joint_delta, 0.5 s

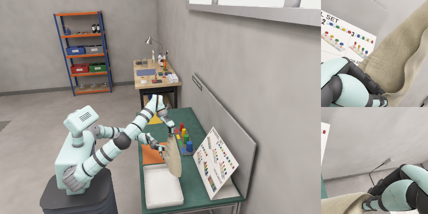R joints 131 22 -76 33 140 -160 157, 594 -82 448, 1 -1 -100, 51 -86 1, 0, tips 14 36 106, 19 45 106, 4 41 106. L joints 58 40 -40 105 59 -39 106, 561 -27 238, 0 -96 -26, -100 1 0, 0, tips 12 -31 106, 16 -41 105, 4 -39 106. Torso joints 223. Base. Camera 443 -1077 1131, 9 89 -45, 99 -12 -4

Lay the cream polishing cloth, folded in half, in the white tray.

R498572426638547565528501t500515495i497487495m500494497 L574599458519622405470500t501486495i501509496m500504498
